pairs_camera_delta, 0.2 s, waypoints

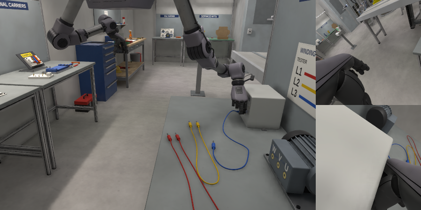R 450 31 1227, 11 85 51, -10 52 -85, 11, tips 14 35 124, 22 61 125, 5 61 125, -12 43 56, -28 40 51. L -250 -351 1521, -1 94 35, -55 29 -79, 96, tips 15 12 123, 26 -105 124, 5 -106 125, -16 -106 122, -40 -102 103. Base. Camera 1371, 1 -94 -35

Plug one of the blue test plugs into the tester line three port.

R: rotation rx=+0.0 ry=-0.1 rz=+0.1 grip=+1 thumb thumb_x=+0 thumb_y=+0 thumb_z=+0 index index_x=+0 index_y=+1 index_z=+0 middle middle_x=+0 middle_y=+1 middle_z=+0 ring ring_x=+0 ring_y=+0 ring_z=+0 little little_x=+0 little_y=+0 little_z=+0 | L: position x=+0 y=+0 z=+0 | base forward=+0 left=+0 turn_left=+0.0
